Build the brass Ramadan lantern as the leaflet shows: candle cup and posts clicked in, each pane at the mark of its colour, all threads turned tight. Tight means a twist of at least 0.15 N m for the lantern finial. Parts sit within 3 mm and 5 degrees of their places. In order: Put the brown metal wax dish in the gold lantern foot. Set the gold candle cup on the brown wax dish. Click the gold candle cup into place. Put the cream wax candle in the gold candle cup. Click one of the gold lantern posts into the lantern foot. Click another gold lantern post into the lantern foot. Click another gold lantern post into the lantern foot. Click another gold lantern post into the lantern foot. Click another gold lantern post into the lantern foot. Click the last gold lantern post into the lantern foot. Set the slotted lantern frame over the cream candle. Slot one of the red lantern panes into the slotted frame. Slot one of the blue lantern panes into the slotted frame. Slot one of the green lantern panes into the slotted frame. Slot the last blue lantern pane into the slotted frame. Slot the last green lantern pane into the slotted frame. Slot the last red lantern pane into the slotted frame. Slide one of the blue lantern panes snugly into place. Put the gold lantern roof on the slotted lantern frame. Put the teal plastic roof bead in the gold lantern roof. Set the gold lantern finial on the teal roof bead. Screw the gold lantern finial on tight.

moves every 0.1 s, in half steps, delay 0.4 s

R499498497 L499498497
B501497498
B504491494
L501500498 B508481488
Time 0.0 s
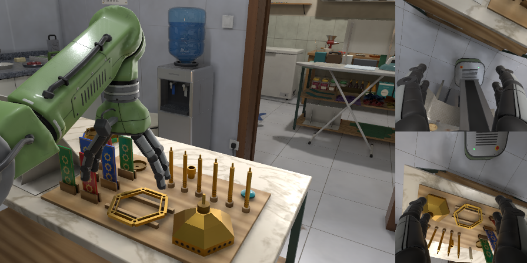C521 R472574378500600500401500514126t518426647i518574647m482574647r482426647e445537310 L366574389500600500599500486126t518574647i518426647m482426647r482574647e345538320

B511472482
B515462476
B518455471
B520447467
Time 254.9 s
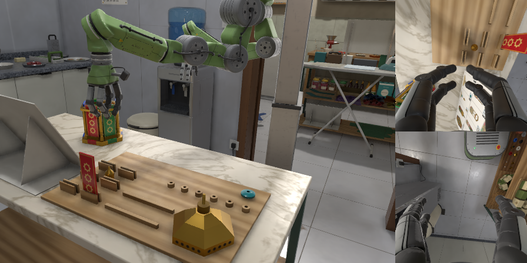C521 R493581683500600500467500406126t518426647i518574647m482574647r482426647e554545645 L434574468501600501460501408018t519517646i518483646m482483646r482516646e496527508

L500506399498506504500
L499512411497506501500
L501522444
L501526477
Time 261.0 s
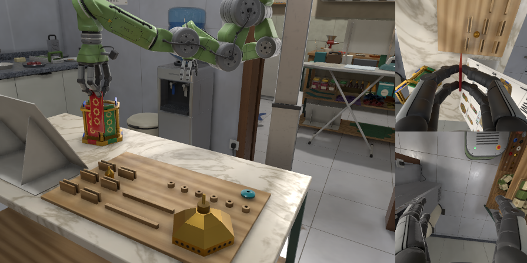C521 R493581683500600500467500406126t518426647i518574647m482574647r482426647e554545645 L423559490499600499460499408000t518506646i518491646m482491646r482506646e491521518

L483470610
L483470610502496501500
L483470610502496501500
L485472611502494501500
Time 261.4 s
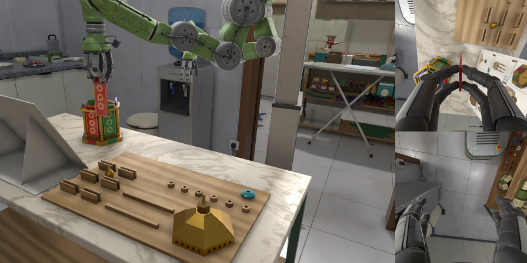C521 R493581683500600500467500406126t518426647i518574647m482574647r482426647e554545645 L419553513500600499464499407000t518506646i518491646m482491646r482506646e490517529

L485474612
L485480612502496501500
L484494608500496500500
L487508596500494500500
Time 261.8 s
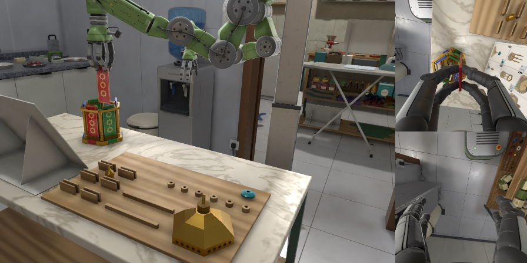C521 R493581683500600500467500406126t518426647i518574647m482574647r482426647e554545644 L415547536500600499467499406000t518506646i518491646m482491646r482506646e487513538

L492524562
L498534525e498530510
L503530503e504524502
L503516499e503516499
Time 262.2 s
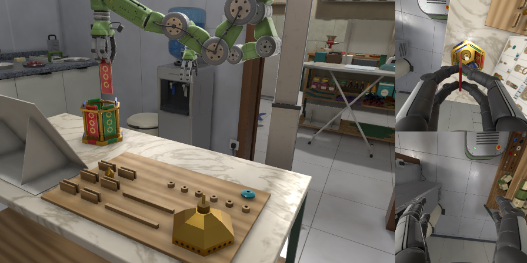C521 R493581683500600500467500406126t518426647i518574647m482574647r482426647e554545644 L412546559501600499470499404000t518506646i518491646m482491646r482506646e483511548

L503504499e498510499
Le498504499
hold
hold
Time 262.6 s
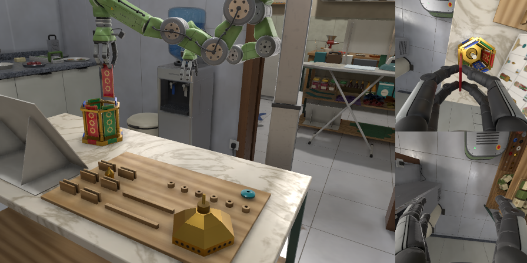C521 R493581683500600500467500406126t518426647i518574647m482574647r482426647e554545644 L411552562500600499471499404000t518506646i518491646m482491646r482506646e483515550

hold
hold
hold
hold
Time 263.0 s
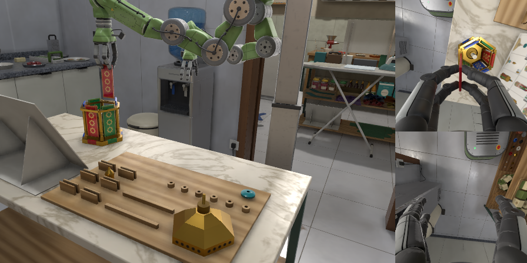C521 R493581683500600500467500406126t518426647i518574647m482574647r482426647e554545644 L411552563500600499471500404000t518506646i518491646m482491646r482506646e483516550

L502500496
hold
L503498497
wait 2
L503508499503502503500
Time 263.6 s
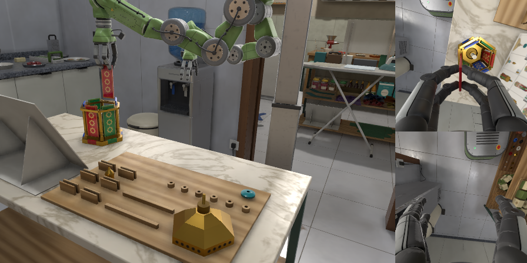C521 R493581683500600500467500406126t518426647i518574647m482574647r482426647e554545644 L411552562500600499471500404000t518506646i518491646m482491646r482506646e482516549

L503516499506502507500e509526493
L505524498e511524494
L504524500e508514497
L503516499e503506499
Le498504499
